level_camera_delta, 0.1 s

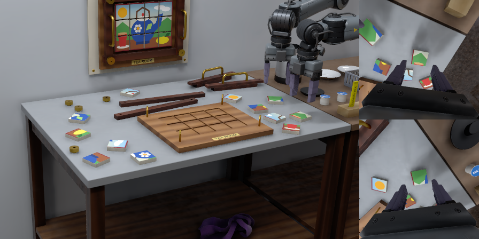R 359 625 1980, 0 100 0, 100 0 -4, 64. L 418 625 1826, -1 100 0, 63 0 -78, 64. Base. Camera 707, 1 37 93, 100 -3 0

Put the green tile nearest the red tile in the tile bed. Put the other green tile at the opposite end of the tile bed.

R500519500 L500519500
